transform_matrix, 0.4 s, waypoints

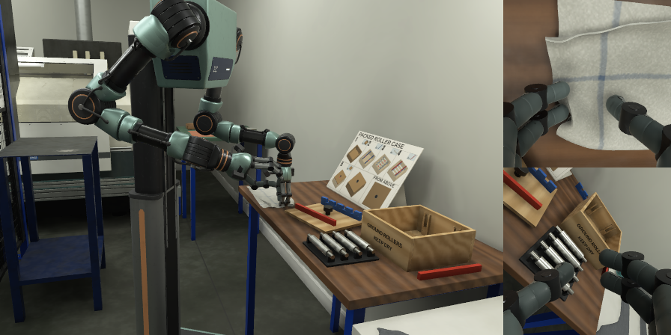R 328 -149 224, 84 41 -36, 51 -34 79, 22, tips 0 -20 145, 12 19 146, -12 19 146. L 302 260 23, -2 5 -100, -44 90 5, 32, tips 0 26 145, 12 -23 147, -12 -24 147. Base. Camera 476 -1208 525, -19 95 -24, 98 21 3
right matrix: -0.204 0.507 0.837 0.328 0.847 -0.338 0.411 -0.149 0.491 0.793 -0.360 0.224; gripper: 0.022; thumb: 0.000 -0.020 0.145; index: 0.012 0.019 0.146; middle: -0.012 0.019 0.146
left matrix: -0.897 -0.442 -0.024 0.302 -0.442 0.896 0.047 0.260 0.001 0.052 -0.999 0.023; gripper: 0.032; thumb: 0.000 0.026 0.145; index: 0.012 -0.023 0.147; middle: -0.012 -0.024 0.147
base: 0.000 0.000 0.000

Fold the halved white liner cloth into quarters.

right matrix: -0.204 0.507 0.837 0.328 0.847 -0.338 0.411 -0.149 0.491 0.793 -0.361 0.224; thumb: 0.000 -0.021 0.145
left matrix: -0.897 -0.442 -0.025 0.304 -0.443 0.895 0.047 0.255 0.001 0.053 -0.999 0.025; thumb: 0.000 0.024 0.145; middle: -0.012 -0.025 0.146
